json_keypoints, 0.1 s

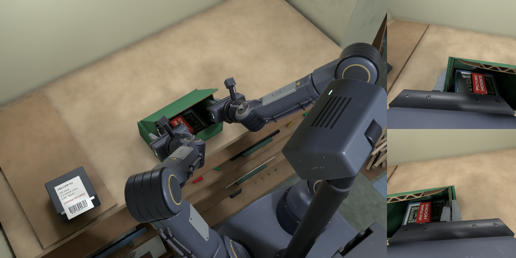R 481 -104 121, 81 -1 -59, -4 -100 -3, 2. L 481 102 121, 81 1 -59, 4 -100 3, 24. Base. Camera -172 426 1239, 45 -32 -83, -58 -81 -1
{"right": {"points": [384.3, -102.7, 192.0, 481.5, -92.8, 121.4, 480.6, -115.1, 120.6]}, "left": {"points": [384.2, 100.5, 191.8, 481.9, 79.5, 121.8, 480.3, 123.8, 120.4]}, "base": [0.0, 0.0, 0.000]}

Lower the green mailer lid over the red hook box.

{"right": {"points": [384.8, -102.7, 191.6, 482.3, -92.7, 121.4, 481.3, -115.8, 120.6]}, "left": {"points": [368.0, 102.0, 203.9, 465.8, 80.9, 134.0, 464.2, 125.3, 132.5]}, "base": [0.1, 0.1, 0.000]}
